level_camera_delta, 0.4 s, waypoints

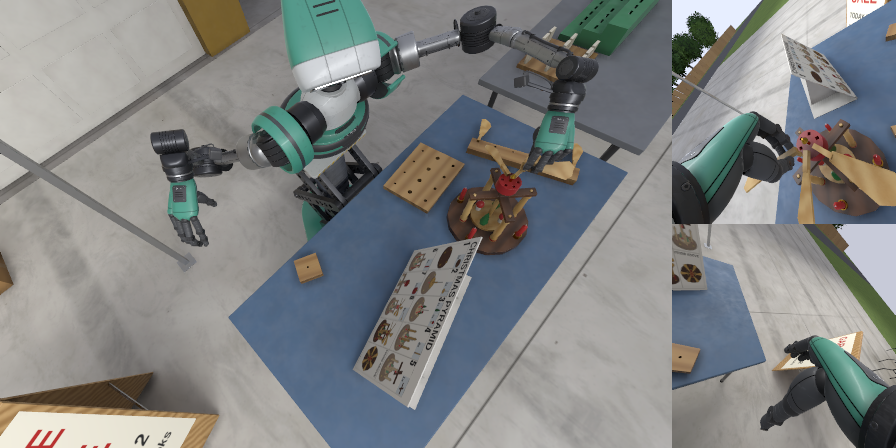R -432 670 380, 0 100 0, -5 0 -100, 96, tips 15 -12 123, 21 106 124, 4 106 125, -13 107 122, -28 104 102. L 417 695 506, 0 100 -6, 32 6 95, 5, tips 15 -36 124, 24 -57 125, 6 -57 125, -10 -43 56, -22 -42 51. Base. Camera 1744, -12 88 46, 99 13 0

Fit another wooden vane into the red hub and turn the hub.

R500500500t500500500i500500500r500500500 L495514478500500499495t501487496i499506498m500507497r500501500l500500500 B500500500
